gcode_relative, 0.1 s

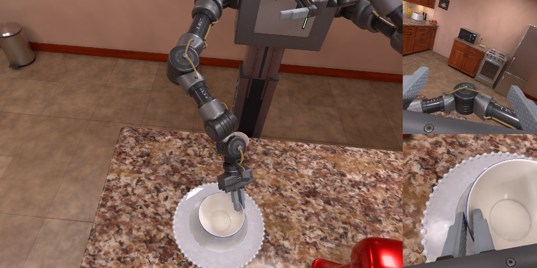R 749 -125 89, 59 24 -77, 55 -82 16, 11. L 403 -104 609, 31 -95 -7, -94 -32 12, 110. Camera 1175 -253 956, -64 -2 -77, -8 100 4

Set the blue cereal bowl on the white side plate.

T1 G91 G1 X-0.6 Y-0.8 Z-2.5 A0.0 B0.0 C0.0 S0.5
